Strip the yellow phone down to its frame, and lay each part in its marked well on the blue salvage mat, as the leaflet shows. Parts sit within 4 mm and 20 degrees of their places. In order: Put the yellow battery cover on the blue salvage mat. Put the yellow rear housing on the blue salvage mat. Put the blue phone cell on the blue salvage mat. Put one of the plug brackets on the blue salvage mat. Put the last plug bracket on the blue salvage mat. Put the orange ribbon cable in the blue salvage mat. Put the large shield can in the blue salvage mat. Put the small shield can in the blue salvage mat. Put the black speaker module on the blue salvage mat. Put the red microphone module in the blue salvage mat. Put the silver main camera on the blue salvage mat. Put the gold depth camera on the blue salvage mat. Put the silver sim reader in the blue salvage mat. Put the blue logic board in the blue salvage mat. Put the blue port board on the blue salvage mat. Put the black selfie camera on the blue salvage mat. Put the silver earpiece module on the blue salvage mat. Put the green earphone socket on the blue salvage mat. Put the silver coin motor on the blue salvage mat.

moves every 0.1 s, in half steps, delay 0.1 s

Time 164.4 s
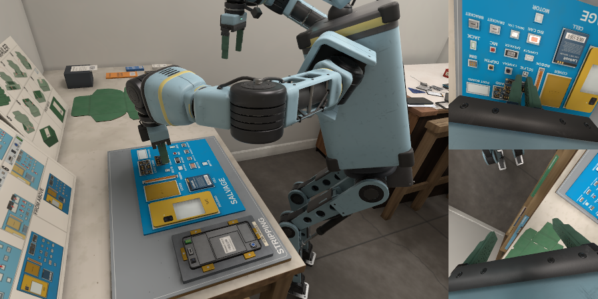C536 R512570492500600501457501410110e557528552 L463624403514599504534499406008e515556355

L444512553
L455510543
L470514529
L481514517
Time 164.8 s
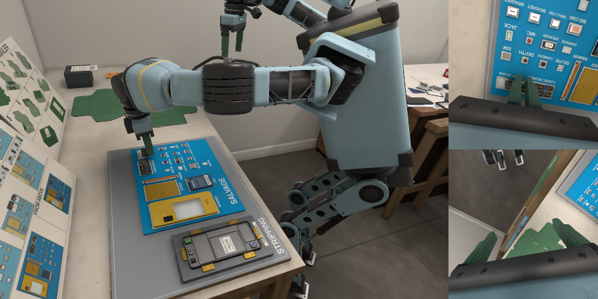C536 R512570492500600501457501410110e557529552 L451627414514599503534498406008e504553371

L492510507
hold
L500500500
hold
hold
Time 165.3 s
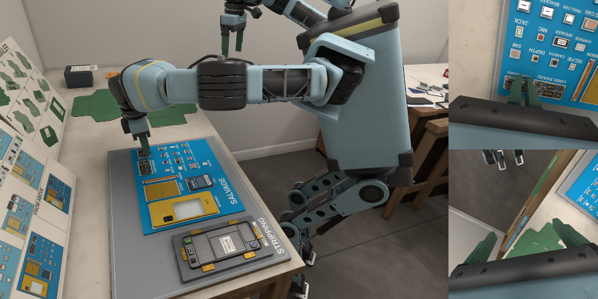C536 R512570492500600501457501410110e557529552 L448629418513599504534499406008e502554374

L500508500500498500500
L498516499
hold
L500504500
hold
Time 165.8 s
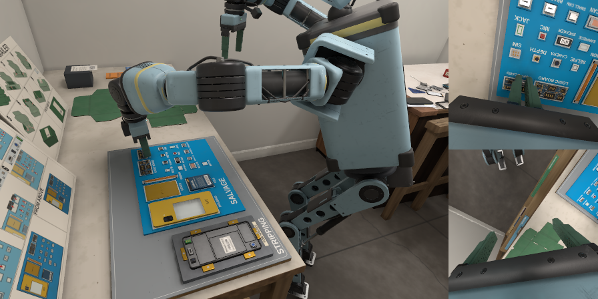C536 R512570492500600501457501410110e557529552 L448631418513599504535499406008e502555374

hold
L500500500500500500504
hold
L500494500
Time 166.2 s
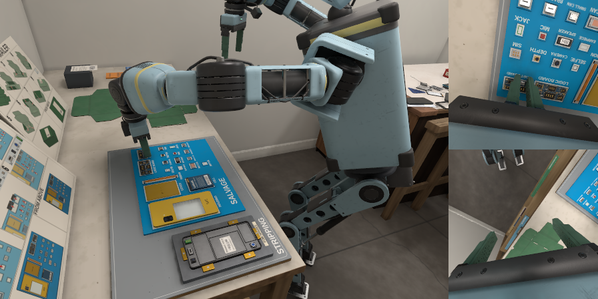C536 R512570492500600501457501410110e557529552 L448631418513599504535499406012e502555374

L500484500
L506476490500492500500
L514474471499476502500
L523478448498466503500
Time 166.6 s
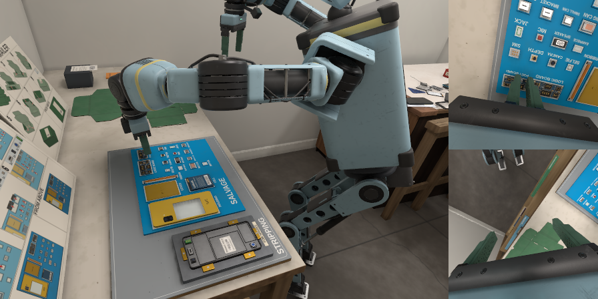C536 R512570492500600501457501410110e557529552 L449627416513599504539499408012e503553373

L532484431496464502500
L538490421496462502500
L542490414498462503500
L544492407498462503500
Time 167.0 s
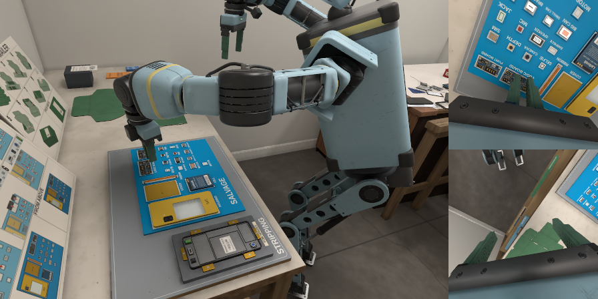C536 R512570492500600501457501410110e557529552 L456624401508600505564498423012e513553359

L545494406497462501500
L546496407497462501500
L545496406496462502500
L545498406496462502500
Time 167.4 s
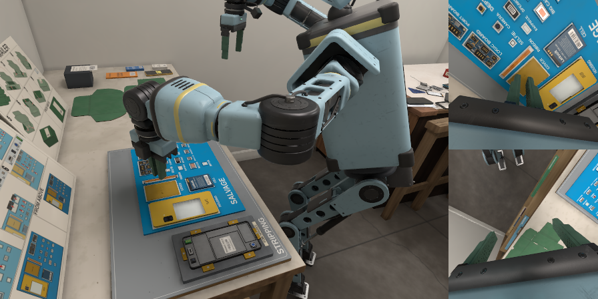C536 R512570492500600501457501410110e557529552 L466622380504600505583499445012e529560344

L545498406496462502500e576542463
L545500406496462502500e576542472
L545502406496462502500e572542479
L544504407496462502500e569538484
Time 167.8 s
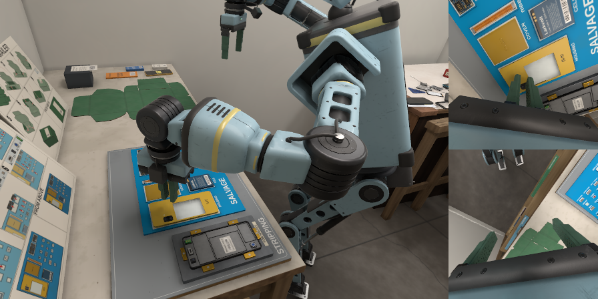C536 R512570492500600501457501410110e557528552 L475622362501600504595500468012e547570335

L545504406496462502500e564532488
L543504409496462502500
L539506416496462502500
L534508428496464502500
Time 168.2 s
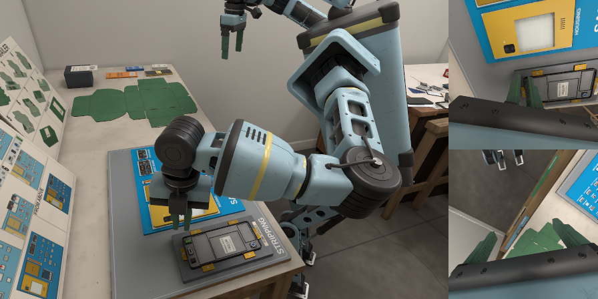C536 R512570492500600501457501410110e557529552 L484623341498600501600502496012e561578332

L527510440496464502500
L521512455496466502500
L513512468498466503500
L507510483498474503500
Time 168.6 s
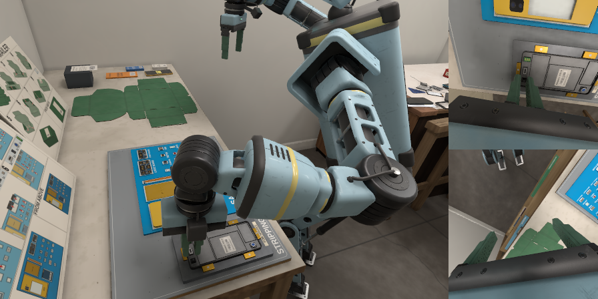C536 R512570492500600501457501410110e557528552 L491625328496600498597505523012e569582332

L503506495497488501500
hold
L500500500500500500500
L500500500
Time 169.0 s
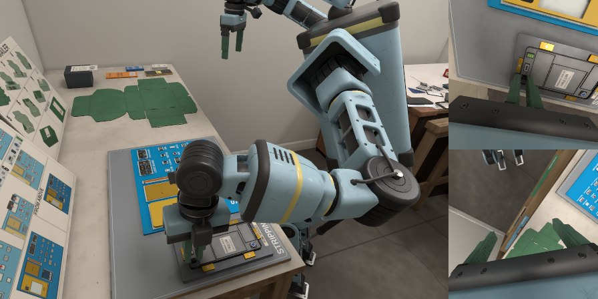C536 R512570492500600501457501410110e557528552 L492626326495600496594506535012e571583332

L500506500
L499516502
L500518500
hold
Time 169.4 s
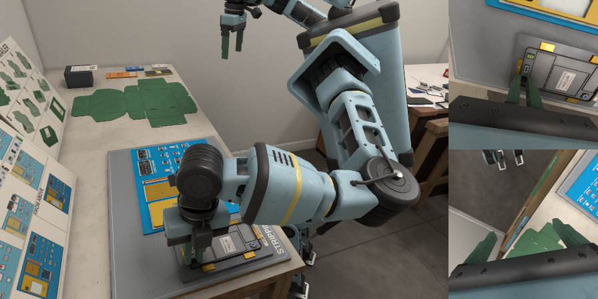C536 R512570492500600501457501410110e557528552 L492628326495600496593506535012e571583332

hold
L500502500502500501494
hold
hold
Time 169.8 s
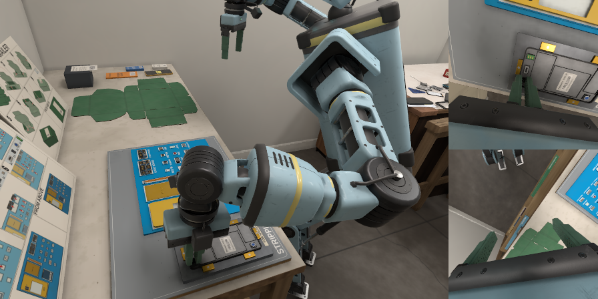C536 R512570492500600501457501410110e557528552 L492629326494600497593507535008e571583332

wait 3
L500490500
L500478504
L494474519499500497500
L486478540
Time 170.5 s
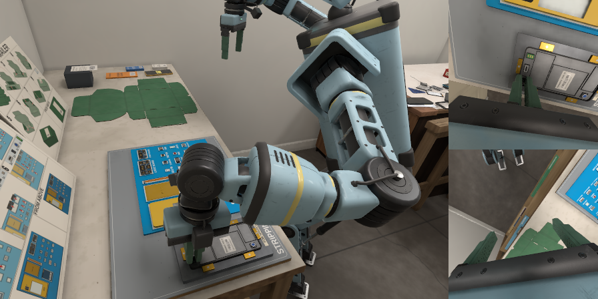C536 R512570492500600501457501410110e557528552 L492627326494600497593507535007e571583332

L479484562
L473488576501500498500
L468492588
L468496597502502497500
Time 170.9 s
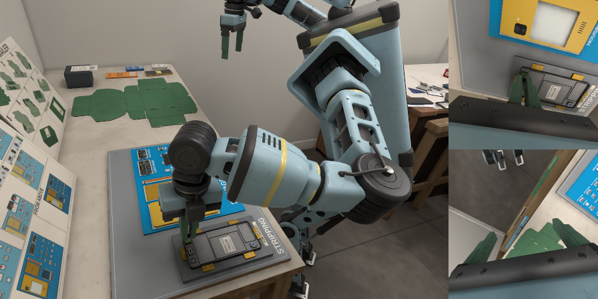C536 R512570492500600501457501410110e557528552 L488623338495600497593505535007e565581332

L467500599
L467502599501500498500
L467502599502500497500
L465504598
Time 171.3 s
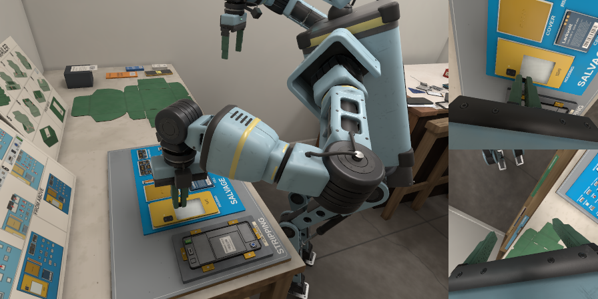C536 R512570492500600501457501410110e557528552 L480623360497600497594504535007e553575334

L465506598
L466508596503500499500
L469510591502500497500
L471512583
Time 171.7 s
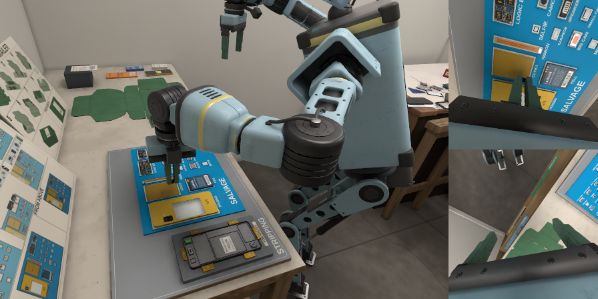C536 R512570492500600501457501410110e557528552 L474624379498600498594502534007e537565339

L477514569
L480514555503500499500e456478533
Re503496502 L486514536e468492523
L492514523
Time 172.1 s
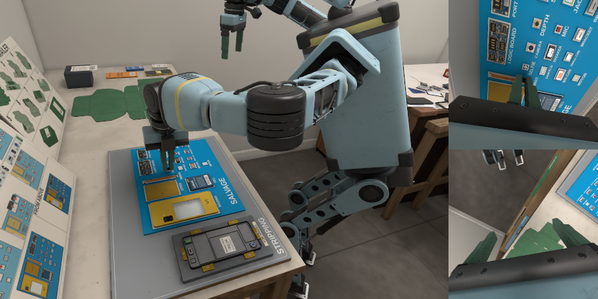C536 R512570492500600501457501410110e557529552 L467627397500600498594500534007e524556348

hold
L499504502
L500500500
hold
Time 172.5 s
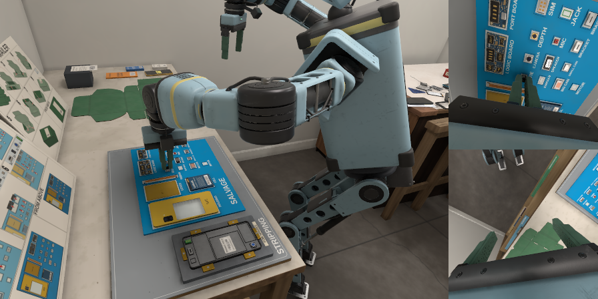C536 R512570492500600501457501410110e557528552 L466629400500600499594500534007e521555350

L500502500
L500508500
L502516501502498501500
L502512501
L500504500500500500500
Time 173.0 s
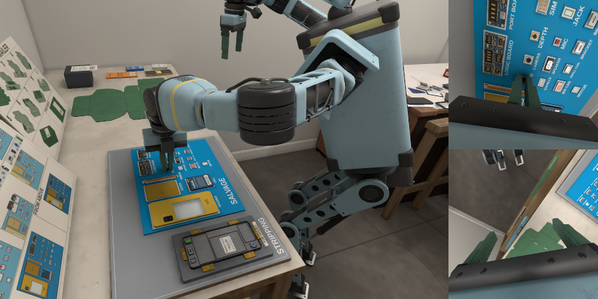C536 R512570492500600501457501410110e557528552 L466631400500600500594500535007e521556350

hold
hold
L500502500500500500505
hold
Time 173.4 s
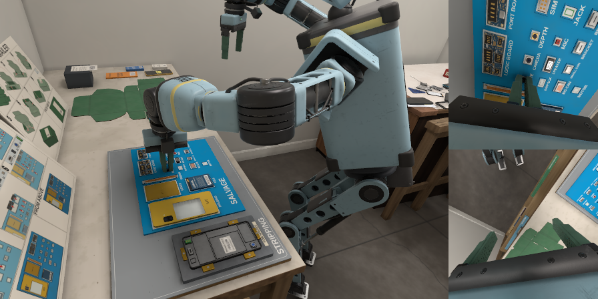C536 R512570492500600501457501410110e557528552 L466631400500600500594500535007e521556350

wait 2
L500498500
L500488500
L501478498500502500500
L505476487500516500500
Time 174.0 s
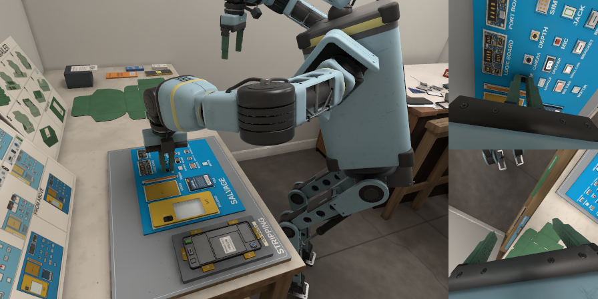C536 R512570492500600501457501410110e557528552 L466630400500600500594500535012e521556350

L509478473500528500505
L516482456500534500500
L520486445500538500500
L522488437500538500500
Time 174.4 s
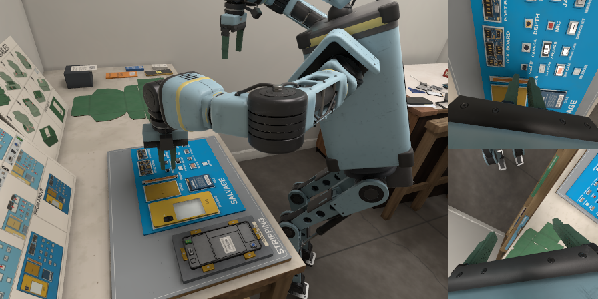C536 R512570492500600501457501410110e557528552 L468625394500600500598500518017e526558346

L522490432500538500500
L526494430500540500500
L526496430498540499500
L524496429498538499500
